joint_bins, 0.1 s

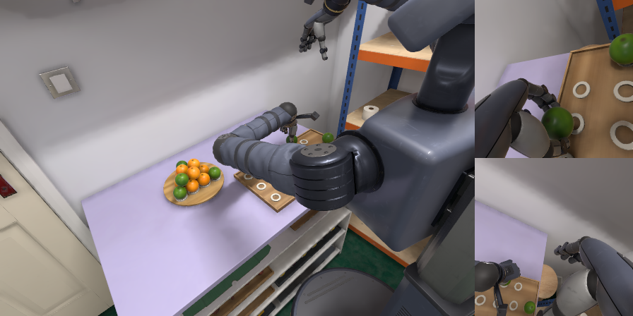R joints 118 27 -76 99 -96 101 -109, 500 -61 453, 0 0 -100, 100 0 0, 96, tips 15 -12 123, 21 106 124, 4 106 125, -13 107 122, -28 104 102. L joints 71 19 -86 87 50 -57 40, 584 -43 65, 0 -1 -100, -81 58 -1, 42, tips 15 -18 124, 23 -76 125, 6 -76 125, -9 -40 61, -21 -40 56. Torso joints 660. Base. Camera -197 464 706, 75 -23 -62, -38 -92 -11

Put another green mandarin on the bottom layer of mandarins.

128 128 128 128 128 128 128 255 128 128 128 128 128 128 128 128 128 128 128 128 128 128 128 130 139 130 133 138 130 115 73 128 128 128 128 128 128 128 128 128 128 128 128 128 128 128 128 128 128 128
